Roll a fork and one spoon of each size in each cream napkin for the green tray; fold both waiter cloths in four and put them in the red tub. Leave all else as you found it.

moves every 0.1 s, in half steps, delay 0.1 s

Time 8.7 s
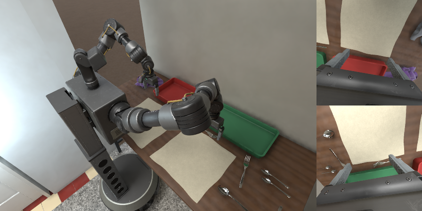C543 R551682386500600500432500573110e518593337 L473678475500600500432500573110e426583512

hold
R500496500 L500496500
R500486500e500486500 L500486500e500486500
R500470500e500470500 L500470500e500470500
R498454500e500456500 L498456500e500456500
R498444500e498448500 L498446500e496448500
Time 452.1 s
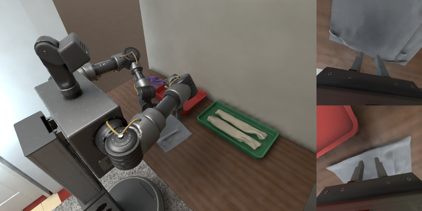C543 R512716451500600500550500413032e519614398 L469717427500600500568500427035e450613474

R496508520502482498500e479516512 L505508484498518500500
R497504510500490498500e486510505 L503504492500510500500
hold
hold
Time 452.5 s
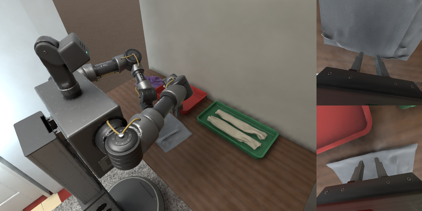C543 R511718455500600500560500420032e515618401 L470718424500600500559500420035e452614471

hold
hold
R500508500500500500503 L500508500
R500516498 L502518500
R498528498 L504528502
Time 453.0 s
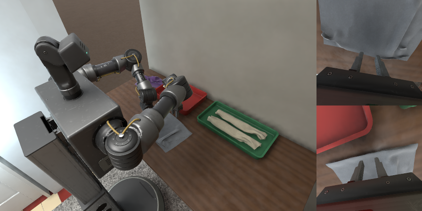C543 R511719455500600500560500420032e514618401 L470719424500600500559500420035e453614471

R496532498502500502500 L506532502500498498500
R496534498 L506534502
R498532496e496534498 L504532500
R498530498e490534499 L504530500
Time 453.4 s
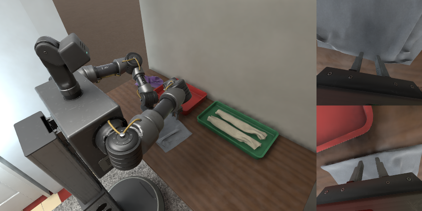C543 R511725454499600500560501420035e513623401 L471725424500600500560500420035e452619470

R498528498 L502526500
R500524500 L500524500
R500516502 L500518500
R500510500
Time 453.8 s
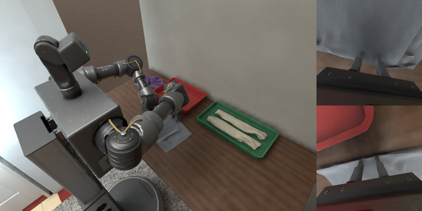C543 R511730454499600500560501420035e511628401 L471730424500600500560500420035e452623469

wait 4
L500500500
hold
R500502500 L500502500
R500504500 L500504500
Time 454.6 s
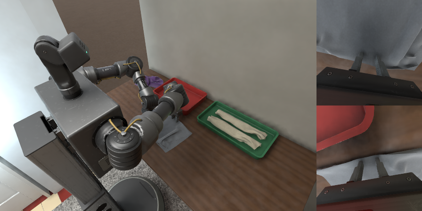C543 R511730454499600500560501420035e511629401 L471730424501600500560500420035e452624469

R498506500 L500506500
R498506500 L500506500
R500506500 L500506500
R500506500 L500506500
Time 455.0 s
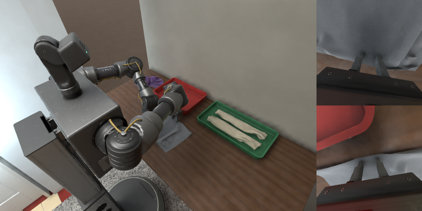C543 R511731454499600500560501420035e510630401 L471731424501600500560500420035e452625469

L500508500
R500506500500500500495 L500506500500500500495
hold
hold
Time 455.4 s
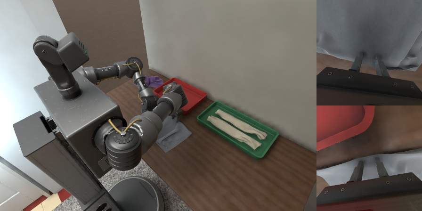C543 R511731454500600500560500420035e510630401 L471731424501600500560500420035e452625469

hold
R500506500500500500495 L500506500498500500495
hold
R500506500500500500495 L500506500500500500494
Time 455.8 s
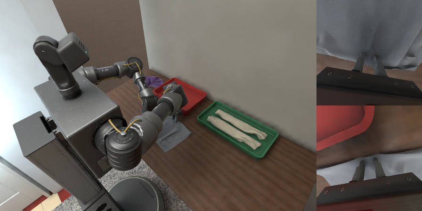C543 R511731454500600500560500420026e510630401 L471731424501600500560500420027e452625469

hold
R500506500500500502495 L502504500500500500495
hold
R500504502500500502494 L502506502500500500495
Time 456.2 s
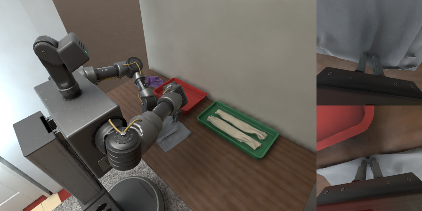C543 R511731454500600500560500420017e510630401 L471731424501600500560500420017e452625469

R500506502500500500500 L500506502
R500506502500500500497 L500506502500500500496
hold
R500506500500500500497 L500506502500500500497
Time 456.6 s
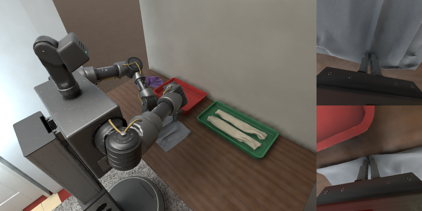C543 R511731454500600500560500420009e510630401 L471731424501600500560500420009e452625469

hold
L500506502500500500495
hold
hold
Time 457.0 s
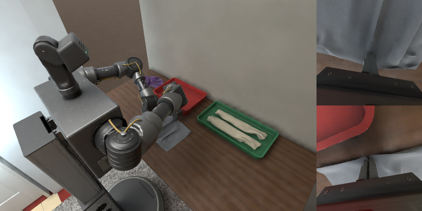C543 R511731454500600500560500420004e510630401 L471731424501600500559500420000e452625469

hold
hold
hold
hold
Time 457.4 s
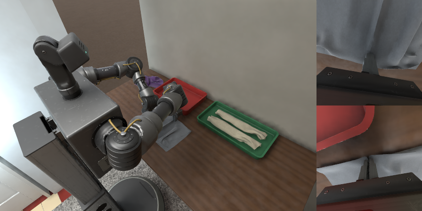C543 R511731454500600500560500420004e510630401 L471731424501600500559500420000e452625469

hold
hold
hold
hold
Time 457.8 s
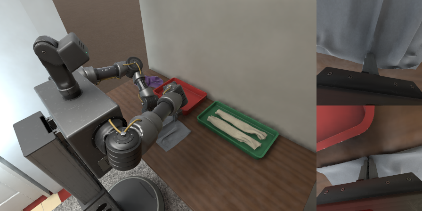C543 R511731454500600500560500420004e510630401 L471731424501600500560500420000e452625469

hold
hold
hold
hold
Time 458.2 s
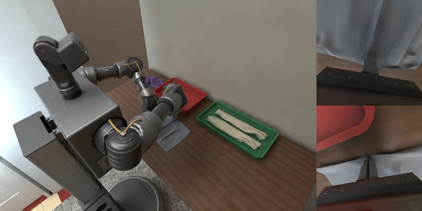C543 R511731454500600500560500420004e510630401 L471731424501600500560500420000e452625469

hold
hold
hold
hold
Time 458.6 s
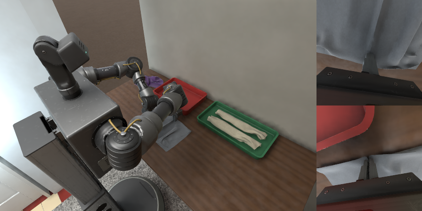C543 R511731454500600500560500420004e510630401 L471731424501600500560500420000e452625469

hold
hold
hold
hold
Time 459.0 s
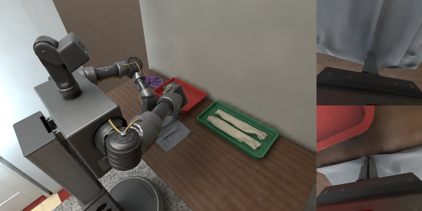C543 R511731454500600500560500420004e510630401 L471731424501600500560500420000e452625469

R500506502
hold
hold
hold
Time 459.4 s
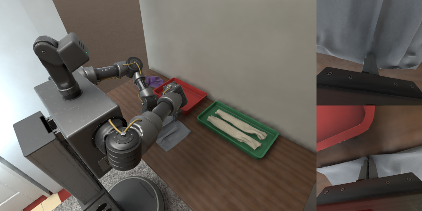C543 R511731454500600500560500420004e509630401 L471731424501600500560500420000e452625469

hold
hold
hold
hold
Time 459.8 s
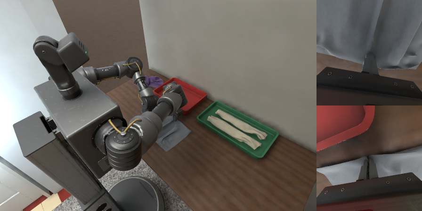C543 R511731454500600500560500420004e509630401 L471731424501600500560500420000e452625469

hold
hold
hold
hold
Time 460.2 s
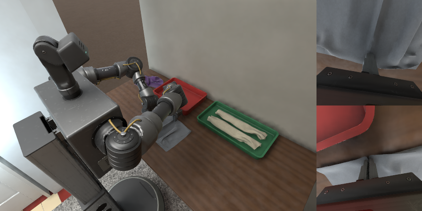C543 R511731454500600500560500420004e509630401 L471731424501600500560500420000e452625469

hold
hold
hold
hold
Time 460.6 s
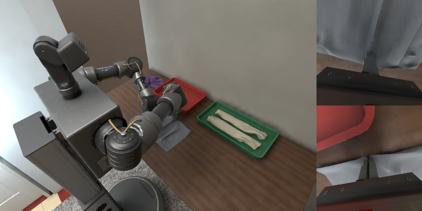C543 R511731454500600500560500420004e509630401 L471731424501600500560500420000e452625469

hold
hold
hold
hold
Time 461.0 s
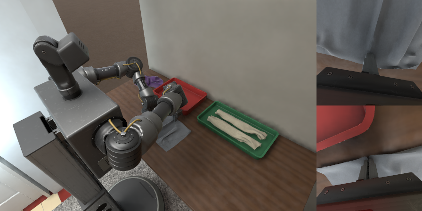C543 R511731454500600500560500420004e509630401 L471731424501600500560500420000e452625469

hold
hold
hold
hold
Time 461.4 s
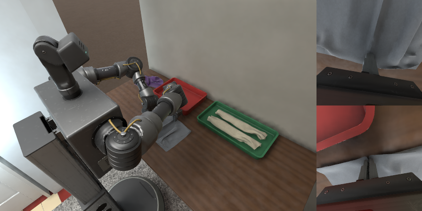C543 R511731454500600500560500420004e509630401 L471731424501600500560500420000e452625469

hold
hold
hold
hold
